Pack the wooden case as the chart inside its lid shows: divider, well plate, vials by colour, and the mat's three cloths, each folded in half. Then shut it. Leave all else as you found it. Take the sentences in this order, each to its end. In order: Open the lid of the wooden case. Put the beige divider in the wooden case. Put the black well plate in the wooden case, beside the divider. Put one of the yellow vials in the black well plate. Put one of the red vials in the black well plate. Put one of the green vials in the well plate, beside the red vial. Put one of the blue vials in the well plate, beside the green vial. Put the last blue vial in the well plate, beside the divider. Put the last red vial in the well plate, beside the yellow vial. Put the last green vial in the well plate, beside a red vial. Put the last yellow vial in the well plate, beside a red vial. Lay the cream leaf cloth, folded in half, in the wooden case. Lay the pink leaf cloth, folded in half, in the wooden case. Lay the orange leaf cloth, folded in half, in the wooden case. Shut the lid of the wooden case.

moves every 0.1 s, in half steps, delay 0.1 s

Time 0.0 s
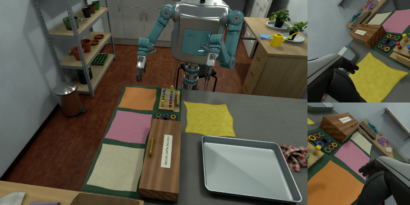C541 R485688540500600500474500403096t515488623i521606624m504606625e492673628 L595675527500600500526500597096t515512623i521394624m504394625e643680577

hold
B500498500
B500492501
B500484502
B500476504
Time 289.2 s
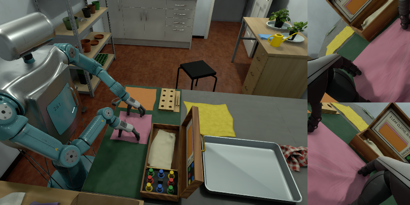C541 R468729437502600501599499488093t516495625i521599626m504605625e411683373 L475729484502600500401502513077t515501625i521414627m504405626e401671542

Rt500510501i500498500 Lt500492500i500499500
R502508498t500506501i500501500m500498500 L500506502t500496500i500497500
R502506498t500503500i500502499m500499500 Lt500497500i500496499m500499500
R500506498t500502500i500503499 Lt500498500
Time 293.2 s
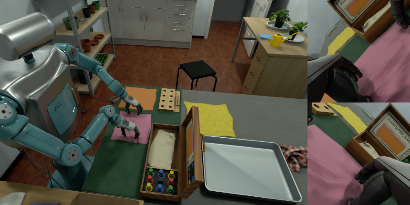C541 R472725437501600500599499488046t515516624i521577626m505577625e413681374 L472725485501600500401501512046t515484624i521423626m504423626e400670544

R510504499t500501500e512492497 L496504500t500493499i500506499m500504499
R506504499t500501500e515490494 L498506500t500498500i500501500m500501500
R502506498e513490494 L498508500
R500508500e506494497 L500508500
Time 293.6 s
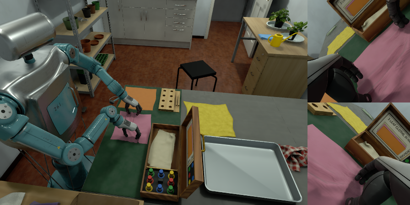C541 R473726436501600500599499488044t515517624i521576626m505576625e415680373 L471726485501600500401501512039t515480624i521427625m504425625e399670544

R500508500e502498500 L500508500
R500508500 L500508500
R500508500 L500506500
L500504500
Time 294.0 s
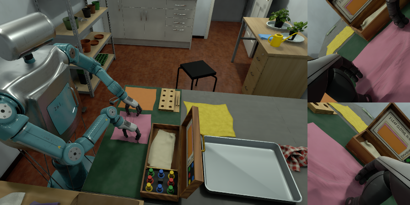C541 R473727436501600500599499488044t515517624i521576626m505576625e416679373 L471727485501600500401501513042t515482624i521425626m504424625e399670544

hold
hold
hold
R500502500 L500502500
R500504500 L500504500
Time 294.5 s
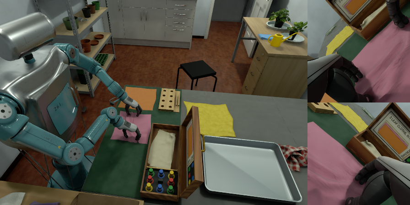C541 R473728437501600500599499488044t515517624i521576626m505576625e416679373 L471728485501600500401501513042t515482624i521425626m504424625e399671544

R500508500 L500508500
R500508500 L500508500
R500510498 L500510500
hold
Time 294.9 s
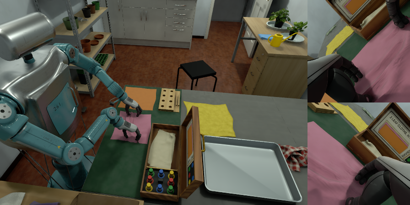C541 R473728437501600500599499488044t515517624i521576626m505576625e416679373 L471729485502600500401502512043t515482624i521425626m504425625e399671543

L500508500
R500508498
Rt501500500 Li500499499
Ri501500499 Lm500499500
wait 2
Rt501501500m500499500 Lm500500501
Rt500506500i500494500m500493500 L500506500t500494500i500506500m500506500
Rt500512500i499489500m500488500 Lt500488500i500511500m500512500
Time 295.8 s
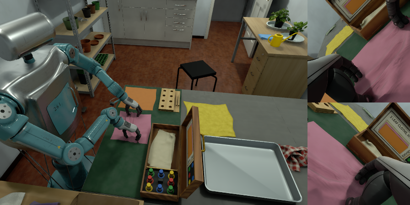C541 R473729437501600500599499488044t515517624i522576625m505576625e416679373 L471729485501600500401501512043t515482624i521424625m504425625e399671543

Rm500488500 Li500511501m500512500
R502506498t500499500i500490501m500489500 L500506502t501500500i500510501m500512500
Ri500497501m500495500 L502506502i500505500m500506500
Ri500495500m500496500 Lt501496499i500502499m500500499
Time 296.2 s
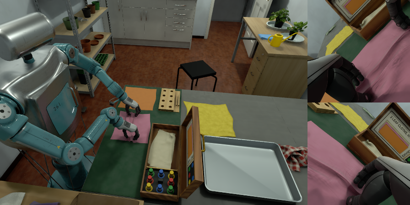C541 R473728437501600500599499488029t514520625i521565625m505563626e416680373 L471728485501600500401501513028t514479625i521435626m504437626e399671543

Rt501509499i500498499m500499499 Lt501488498i500504498m500500499
Rt501515498i500495498m500498499 Lt502482497i500507498m500502499
Rt502521496i500492497m500496498 Lt502480496i499509498m500504499
Rt502519496 Li499507498m500504499
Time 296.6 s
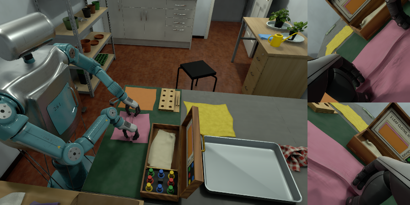C541 R473728437501600500599499488024t515521624i521560625m505560625e416680373 L471729485501600500401501513018t515473624i521441624m504439624e399671543

Rt501514497i500494499m500496499 Lt501491498i500505499m500504499
R500504500m500496499 Li500504499m500504499
Rt500505499i499496499 L500504500t500494499i500505499
R498506500t500506498i499495498m500495499 L500506500i500506498m500504499
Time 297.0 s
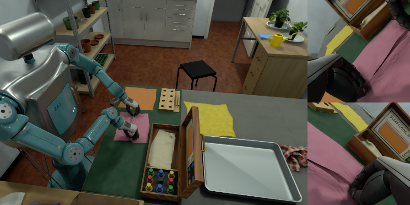C541 R474729436501600500599499488003t516537622i521553623m505556624e416680373 L471729485501600500401501513002t516462622i521446623m504443624e399671543

Rt500507498 Lt500493498
Ri500495499m500497500 Lt500494499i500505499m500504500
R500506498t500505499 Lt500496499i499504499m500503500
Rt500503499i500496499 Lt500497499
Rt500501500i500497499m500499500 Lt500498500i500502500
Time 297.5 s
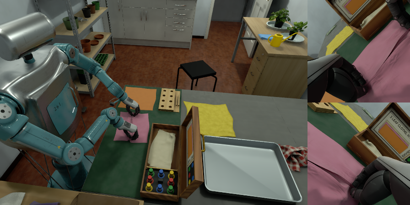C541 R473729437502600500599498488000t516537622i521552624m505552624e415680373 L472729485502600500401502513002t516462623i521447624m504445624e399671543

Rt499499501i500499500m500499501 Lt499500500i500501500m500502500
Rt499498501i500500501m500500501 Lt499501500i500500501m500501500
Rt499497502 Lt499501500
Rt499497501 Lt500502501i500499501
L498508502m500501501
Rt499497501
hold
Rt499497501
R498506500i500501501 L496506502500498502500
R498502500498502502500 L496502502500498504500
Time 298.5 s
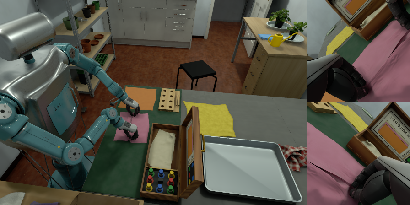C541 R474729437502600500599498488000t516536623i521552625m505552624e416680373 L472729485502600500401502513003t515465624i520447625m504446625e399671543

R496498500 L496498502
R496494500500500502500m500499501 L496494502
R498490500 L496492502
R498492500 L498492500t500499500i501498500m500498500
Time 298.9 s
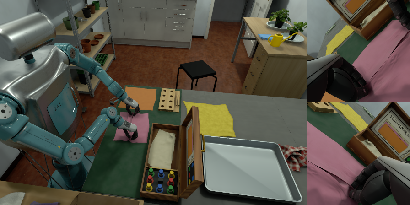C541 R473728437500600500599500488003t515534624i521553626m505552625e416680373 L471728485500600500401500512004t516466624i521447625m504446625e399671543

Ri500499500 L500496500t499500500i501494500m500494500
L500498500
R500500500t500501500
hold
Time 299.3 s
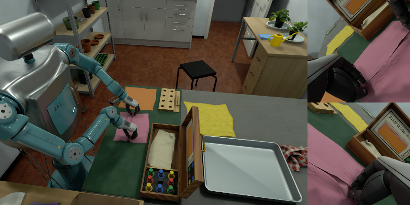C541 R473727437500600500599500488003t515534624i521552626m505551626e416680373 L471727485500600500401500512009t515465624i521442625m504441625e399670544

L500500500t500503500i500497500m500498500
R500496500t500497500i501504500m499504500 L502496500t500508500i500492500m500492500
R500492500500500498500t500490501i501514501m499515501 L502494498500500498500t500513500i500487500m500487500
R502494500t500486500i500521500m500519500 L502494498t500512500i500488500m500488500
Rt500488500
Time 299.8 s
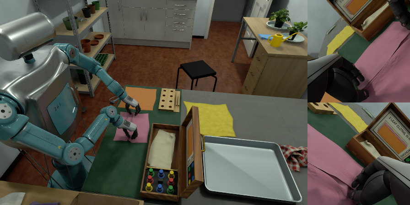C541 R473726437501600500599499488011t515531624i521557626m504556626e416679373 L471726485501600500401501512024t515472624i522433625m504433625e399670544

Ri500510499m500511499 L500500500
hold
Rt500499500
Rm500501500
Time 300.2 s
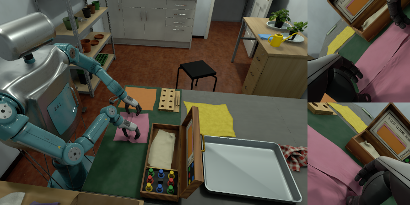C541 R473726437501600500599499488039t515519624i521574625m504573625e416679373 L471726485501600500401501512039t515480624i522426625m504426625e399670544

R498502500 L500504500
R498506500 L498508500
R498510500 L498510500
R498510500 L498510500
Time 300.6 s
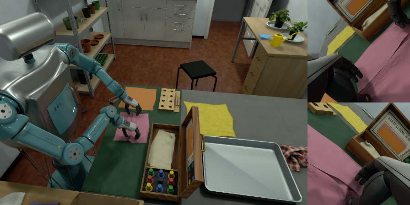C541 R473726437501600500599499488040t515519624i521574625m504574625e416680373 L471727485501600500401501512039t515480624i522426625m504426625e399670544

hold
R500502500
R500502500
hold
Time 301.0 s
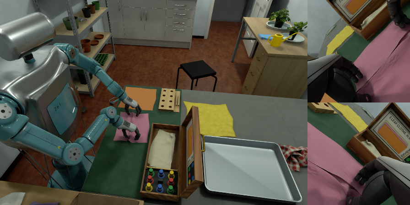C541 R473728437501600500599499488040t515519624i521574625m504574625e415680373 L471728485501600500401501512039t515480624i522426625m504426625e398671544

hold
R500502500 L500504500
R500504500 L500506500
R500506500 L500506500
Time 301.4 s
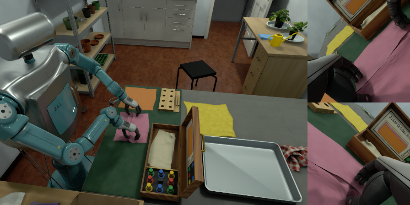C541 R473728437501600500599499488040t515519624i521574625m504574625e415680373 L471728485501600500401501512039t515480624i522426625m504426625e398671543

R500506500 L500506500
R500508500 L500508500
L500508500m501499500
Lt501501501
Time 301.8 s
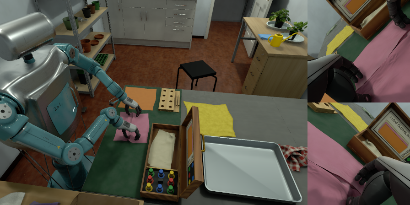C541 R473729437501600500599499488041t514519624i521574625m504574625e415680373 L471729485502600500401502512039t514480624i522426625m504426625e398671543

R500506500
hold
hold
Rt501505500i500496500m500495500 Lt501495500i500504500m500504500
L498506500
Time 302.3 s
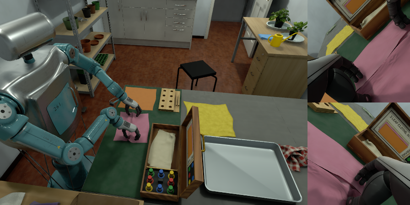C541 R473729437501600500599499488040t514519624i521574625m504574625e415680374 L471729485501600500401501512040t514481624i522426625m505426625e398671543

Ri500496500m500495500 Lt501495500i500504500m499505500
Rt501505500i500496500m500495500 Lt501495500i500504500m499504500
Ri500496500m500495500 L502504502t501495500i500504500m500505500
R502504498t501500500i500496500m500495500 Lt501494500i500504500m500505500
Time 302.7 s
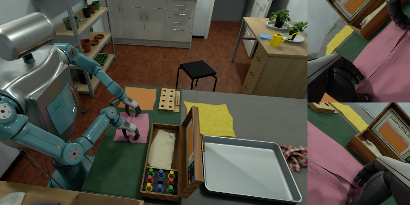C541 R472728437501600500599499488034t514520624i521569625m504569625e415680374 L470729485501600500401501512033t514479625i522431625m504431625e398671543

R502506498i500496500m500495500 L502506502t501496500i500504500m500505500
Ri500496500m500495500 Lt501498499i500504500m500505500
Ri500496500m500495500 Li500504500m500505500
Ri500496500m500494500 Li500505500m500505500
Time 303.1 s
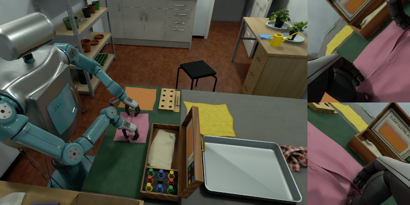C541 R473728437501600500599499488030t514519624i521564625m504564626e415680374 L470728485501600500401501512027t514478625i522436625m504437625e398671543

Ri500495500m500494499 L502504500i500505500m500505500
Ri500495500m500499499 Lt501498500i500505500m500505500
Ri500495500 L498506500i500505500m500500499
Ri500495500 Li500505500m500499499
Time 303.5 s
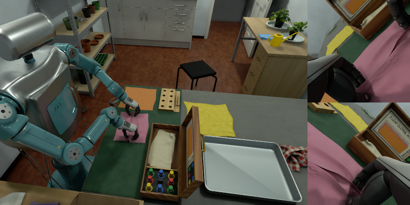C541 R473728437501600500599499488025t514519624i521559625m504559625e415680374 L471728485502600500401502512021t515477624i522442625m504440626e398671543

Ri500495500 Li500505500
Ri500494499 L496508500i499507499
Ri500493499 L496508500t500496500i499504499
R496508500t501508499i499495498m500499500 Lt501489498i499507497m500503499
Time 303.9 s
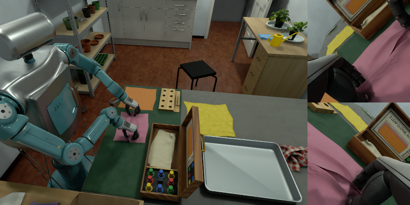C541 R473728437502600500599498488024t515519624i522555626m504561625e415680373 L471728485502600500401502512020t515477624i522445626m504440625e398671543

Rt501514498i499493497m500496499 Lt501483496i499511495m500505498
Rt502520496i499490495m501494498 Lt501484496i499512495m500506498
R502506498
Rt502513497i499495498m500497499
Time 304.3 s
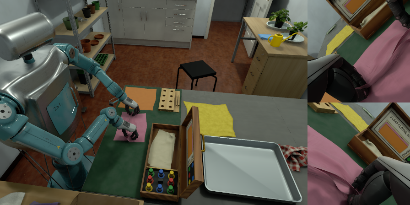C541 R472729437501600500599499488010t515527623i521547623m504557624e415680374 L470729485501600500401501512005t515468623i521452623m504444623e398671543

Rt501510498i499495499m500498500 Lt501489497i500507498m500502500
R502506498t501510498m500498500
Rt501512497i500493498m500497500 Lt501488497i499508497
Ri500492497m500497500 Lt501487497i498508497m501502500
